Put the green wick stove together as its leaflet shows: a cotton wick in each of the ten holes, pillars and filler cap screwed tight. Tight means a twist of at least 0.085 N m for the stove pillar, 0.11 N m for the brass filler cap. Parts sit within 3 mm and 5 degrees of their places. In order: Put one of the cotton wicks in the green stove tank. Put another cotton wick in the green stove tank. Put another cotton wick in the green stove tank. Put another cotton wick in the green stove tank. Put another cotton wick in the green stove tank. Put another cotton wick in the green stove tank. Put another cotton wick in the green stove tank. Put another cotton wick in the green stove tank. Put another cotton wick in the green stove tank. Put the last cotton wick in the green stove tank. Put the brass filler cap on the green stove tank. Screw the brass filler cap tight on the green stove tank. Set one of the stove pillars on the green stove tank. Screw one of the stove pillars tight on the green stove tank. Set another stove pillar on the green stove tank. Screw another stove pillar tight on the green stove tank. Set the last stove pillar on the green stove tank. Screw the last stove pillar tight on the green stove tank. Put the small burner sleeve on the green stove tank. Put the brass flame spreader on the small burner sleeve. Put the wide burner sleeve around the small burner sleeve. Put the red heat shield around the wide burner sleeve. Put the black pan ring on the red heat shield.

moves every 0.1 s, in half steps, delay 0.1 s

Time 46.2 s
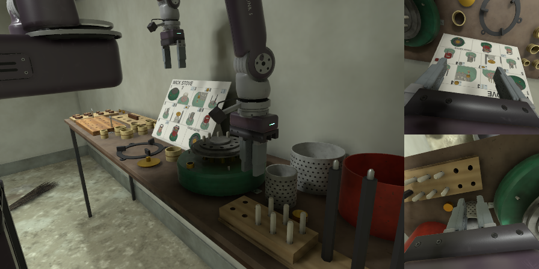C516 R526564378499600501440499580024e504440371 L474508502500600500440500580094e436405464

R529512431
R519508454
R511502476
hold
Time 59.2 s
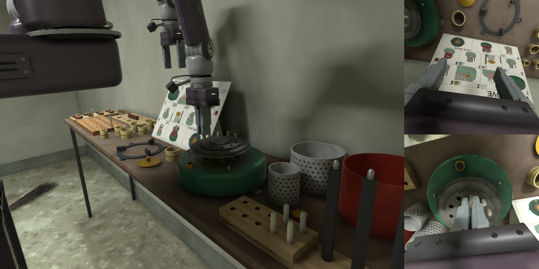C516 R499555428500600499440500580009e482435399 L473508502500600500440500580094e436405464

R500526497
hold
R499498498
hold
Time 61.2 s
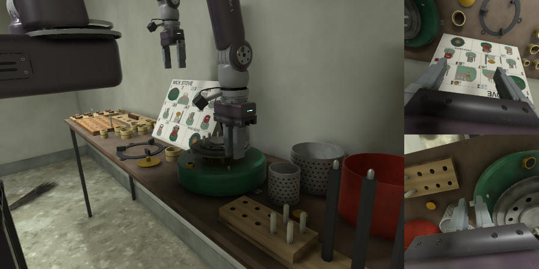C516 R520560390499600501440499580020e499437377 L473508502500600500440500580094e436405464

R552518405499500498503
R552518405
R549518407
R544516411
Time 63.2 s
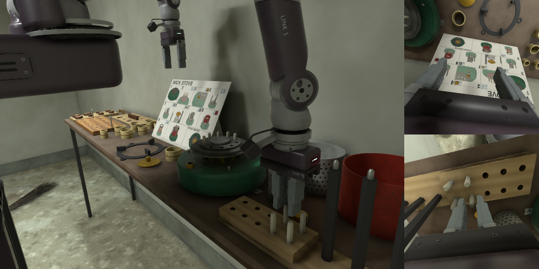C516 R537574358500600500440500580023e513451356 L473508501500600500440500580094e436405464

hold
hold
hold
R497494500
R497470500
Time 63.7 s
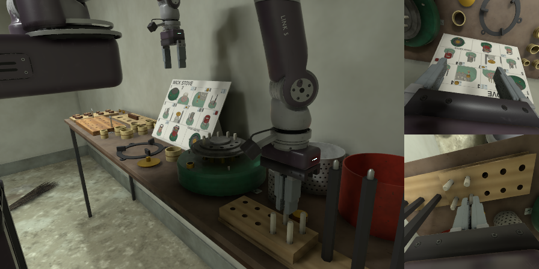C516 R537574358500600500440500580009e513451356 L474508502500600500440500580094e436405464

R498440501
R495414509
R492406525
R485426555
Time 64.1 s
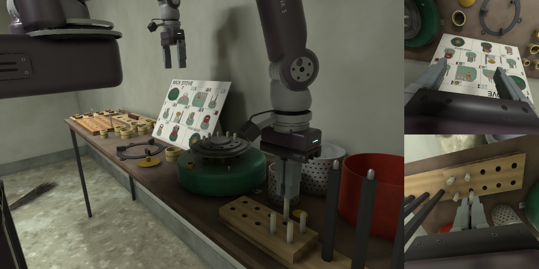C516 R537563359500600500440500580009e510442356 L474508501500600500440500580094e436405464

R479456586
R476472604e470482562
R475476607
R475476607
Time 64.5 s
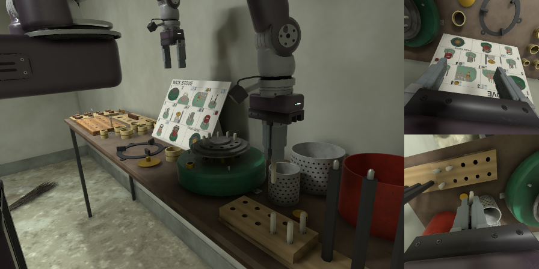C516 R534552374500600499440501580009e504432366 L474508502500600500440500580094e436406464

R475476607
R474478605
R474478605
R475478607
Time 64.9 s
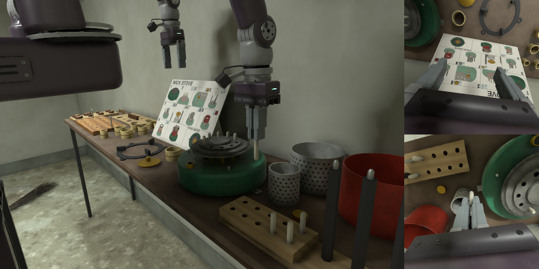C516 R529548396500600499440501580009e498430378 L473508502500600500440500580094e436406464

R475480607
R476480601
R479482589
R483486565500500500500
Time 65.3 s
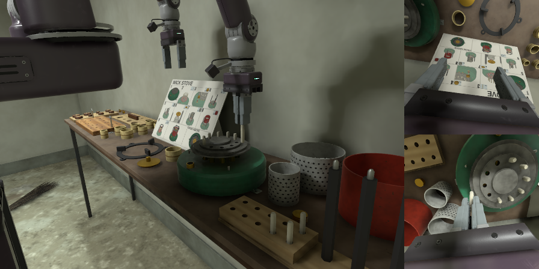C516 R525543418500600500440500580009e494431389 L473508502500600500440500580094e436406464

R488490540
R495494519
hold
hold
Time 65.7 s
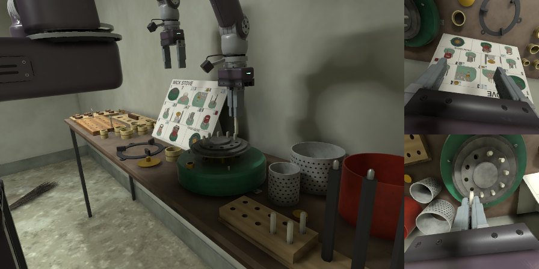C516 R522542428500600499440501580009e492432394 L473508502500600500440500580094e435406464

hold
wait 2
R500498497
hold
hold
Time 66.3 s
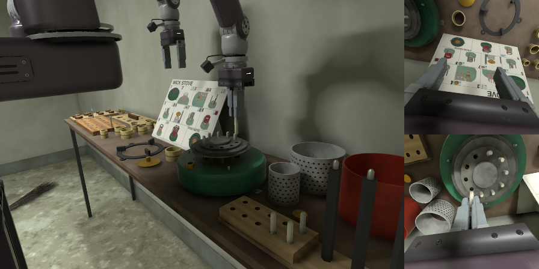C516 R523542428500600499440500580009e492432394 L473508502500600500440500580094e435406464

hold
R497518497
R497536497
R500538497
R500532497502500499500
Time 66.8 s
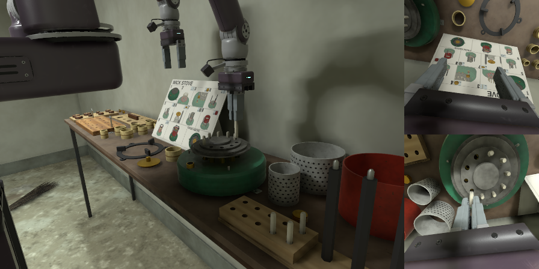C516 R523545428500600499440500580009e493435395 L473508502500600500440500580094e435406464

R499534498
R497542497
R499546498
R499544498
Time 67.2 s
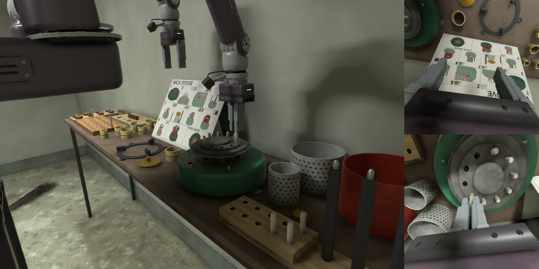C516 R523555428500600499440500580009e495442398 L473508502500600500440500580094e435406464

R499526498
hold
hold
R499498498500500500510
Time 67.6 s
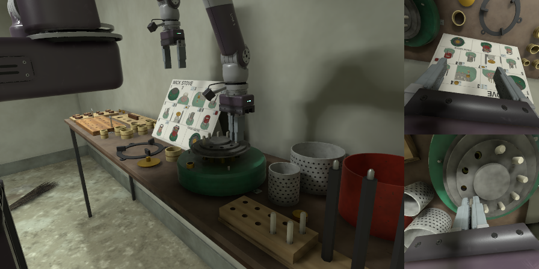C516 R523560428500600500440500580009e496445398 L473508502500600500440500580094e435406464

R499498498500500500507
hold
hold
R499494496
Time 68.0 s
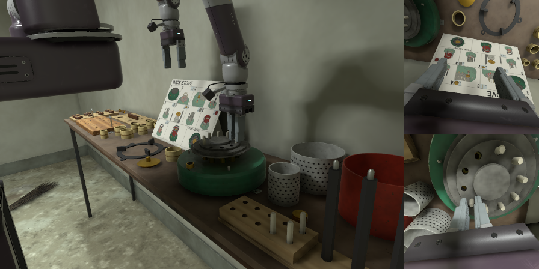C516 R523559428500600500440500580016e496445398 L473508502500600500440500580094e435406464

R500474487
R502456473
R505470439500500500503
R508500404
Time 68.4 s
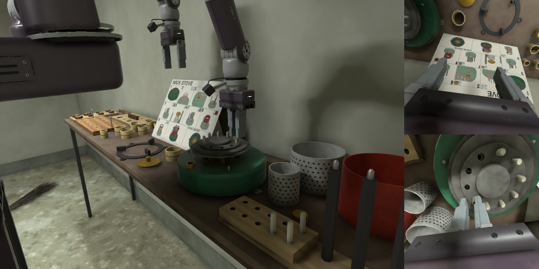C516 R523554425500600500440500580017e496439394 L473508502500600499440500580094e435406464

R508518386e519496441 Le501500502
R509520380
R510520382500500500500
R509520383500500500503
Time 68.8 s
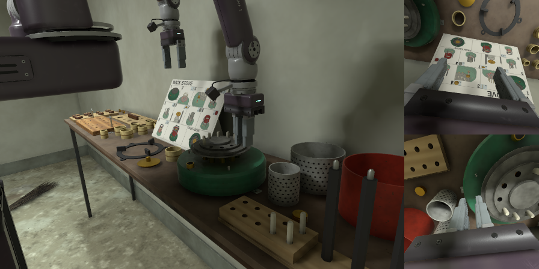C516 R525557401500600500440500580019e500438381 L473508502500600499440500580094e436406464

R507520384
R509520383
R509520383
R508520386
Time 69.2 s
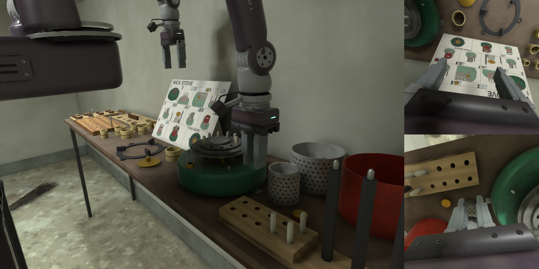C516 R527562378500600501440499580022e505439367 L473508502500600500440500580094e436406464

R508520388
R508516398497500500503
R506512424
R502506452
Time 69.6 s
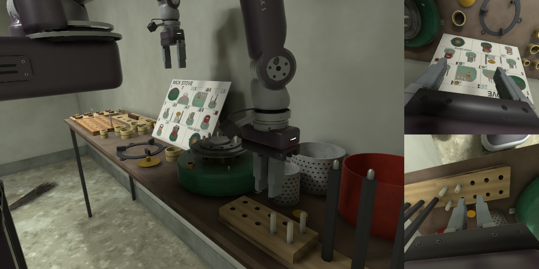C516 R529566356499600501440499580025e508442353 L474508501500600500440500580094e436406464

R500502477
R499500493499500498500
hold
hold
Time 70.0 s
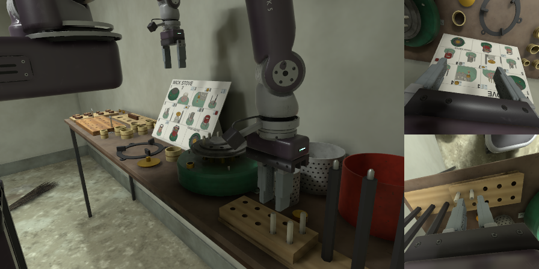C516 R529567352500600500440500580025e509443351 L474508502500600500440500580094e436406464

hold
hold
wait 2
R497498500
hold
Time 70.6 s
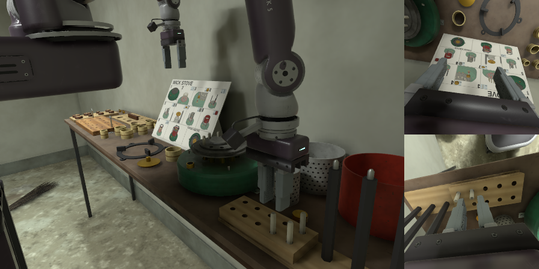C516 R529567352500600500440500580025e509443351 L474508502500600500440500580094e436406464

hold
R498498501
hold
R497502500
R497514500
R497528500
R497532500
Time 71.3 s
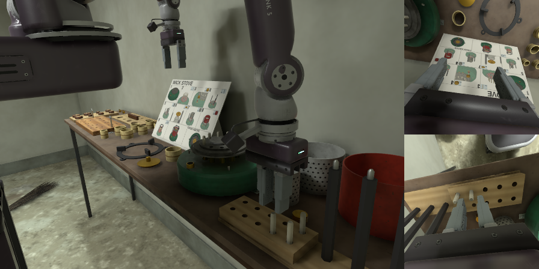C516 R529569352500600500440500580025e509444351 L473508502500600500440500580094e436406464

R499528498
R499516498
hold
hold
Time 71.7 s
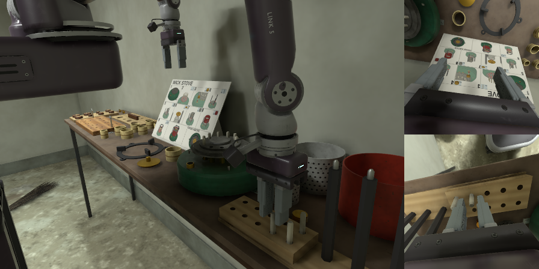C516 R529574352500600500440500580025e511449351 L474508502500600500440500580094e436406464

R498498501500500500475
R498498501
hold
hold
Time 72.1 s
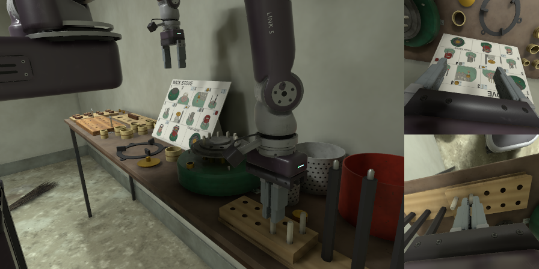C516 R529574352500600500440500580009e511449351 L474508502500600500440500580094e436406464

R497494500
R497468500
R498438501
R493414511
R487406526
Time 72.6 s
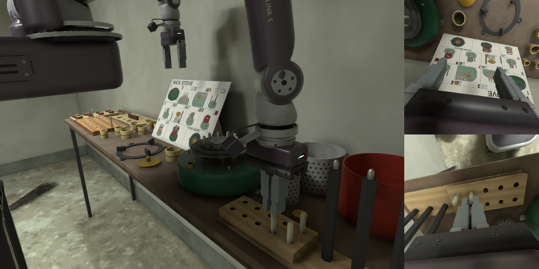C516 R529568352500600500440500580009e509444352 L474508501500600500440500580094e436406464

R477428557
R466454586e461462557 Le501500502
R459472602
R458478605
